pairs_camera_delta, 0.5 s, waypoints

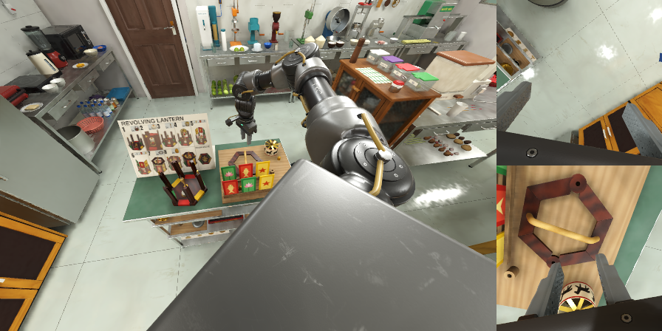R -11 -135 862, -1 63 78, -60 -63 50, 40. L -595 235 124, 0 63 78, -65 59 -48, 110. Base. Head -49 51. Camera 743, 0 -63 -78

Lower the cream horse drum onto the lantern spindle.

R: position x=+151 y=-21 z=+69 rotation rx=-0.1 ry=+4.4 rz=+5.1 | L: position x=+0 y=+0 z=+0 | base forward=+0 left=+0 turn_left=+0.0
